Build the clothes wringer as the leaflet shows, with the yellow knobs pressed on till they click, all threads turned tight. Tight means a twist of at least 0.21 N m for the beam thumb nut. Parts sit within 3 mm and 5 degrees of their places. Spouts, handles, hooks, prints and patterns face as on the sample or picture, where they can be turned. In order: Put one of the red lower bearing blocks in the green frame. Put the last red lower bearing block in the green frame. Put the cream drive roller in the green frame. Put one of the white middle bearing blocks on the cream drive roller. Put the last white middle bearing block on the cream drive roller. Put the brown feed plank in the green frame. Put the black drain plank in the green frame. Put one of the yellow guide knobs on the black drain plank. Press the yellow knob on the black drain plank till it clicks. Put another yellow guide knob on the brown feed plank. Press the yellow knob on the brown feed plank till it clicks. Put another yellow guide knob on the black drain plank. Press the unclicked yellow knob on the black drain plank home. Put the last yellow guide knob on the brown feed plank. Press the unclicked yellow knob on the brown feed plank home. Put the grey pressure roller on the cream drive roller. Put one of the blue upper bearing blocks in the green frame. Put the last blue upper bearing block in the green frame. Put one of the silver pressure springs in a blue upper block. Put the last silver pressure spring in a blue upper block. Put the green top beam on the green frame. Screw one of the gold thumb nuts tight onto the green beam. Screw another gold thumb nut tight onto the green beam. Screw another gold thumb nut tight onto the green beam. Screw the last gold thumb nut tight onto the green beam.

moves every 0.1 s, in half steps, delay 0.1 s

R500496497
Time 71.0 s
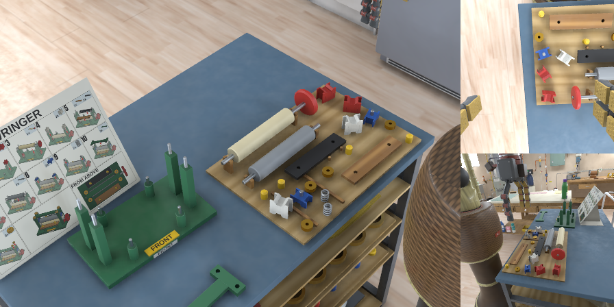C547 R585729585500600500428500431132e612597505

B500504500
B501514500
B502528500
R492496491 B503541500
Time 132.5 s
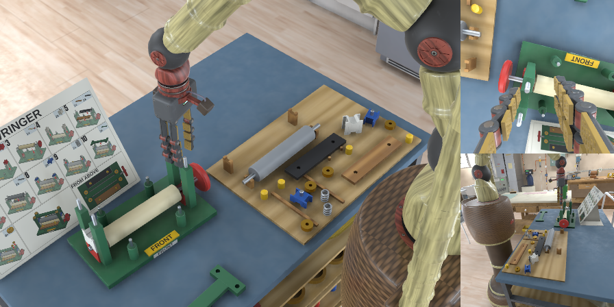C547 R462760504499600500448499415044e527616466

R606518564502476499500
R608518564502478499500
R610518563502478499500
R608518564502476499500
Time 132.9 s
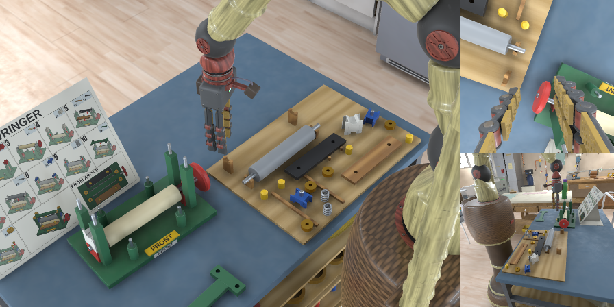C547 R487765519499600499465499406044e539615475

R607518563502476499500
R607518566502476499500
R608520564502478499500
R608520564502478499500
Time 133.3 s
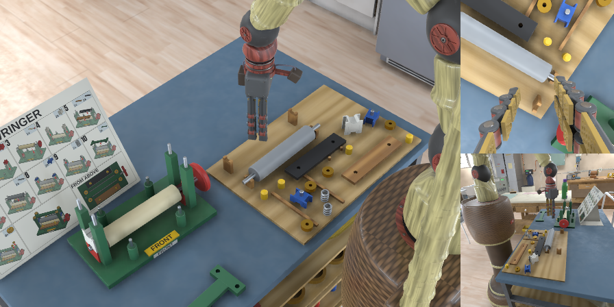C547 R510769533499600499482499402044e548616484

R607518563502478499500
R607518566502480499500
R607518566502480499500
R607520563502482499500
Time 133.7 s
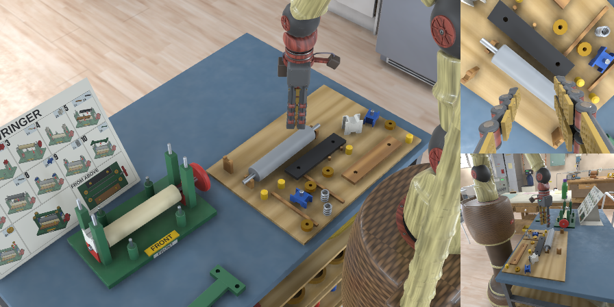C547 R530773545499600499496499400044e556617491

R607520563502482499500
R606520564502484499500
R606520564502486499500
R599526559503488497500
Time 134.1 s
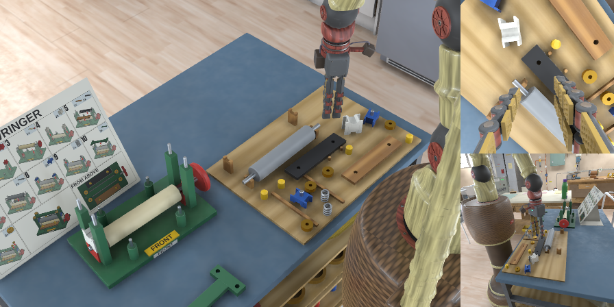C547 R552778559499600499509499400044e567622501

R585534552503490497500
R560538536
R531536519
R509526505
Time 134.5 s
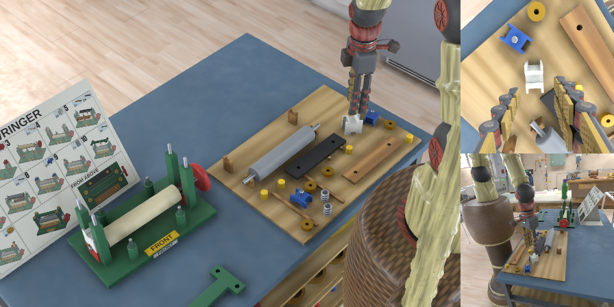C547 R569786569499600499515500401044e577629510

R500512500
R499498498502500499500
R500496497
hold
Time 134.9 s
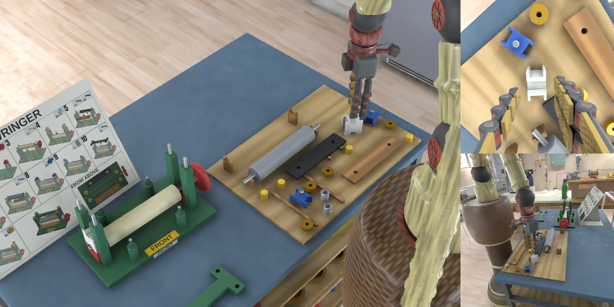C547 R569789569500600500515500401044e577632512

hold
hold
R495496497
hold
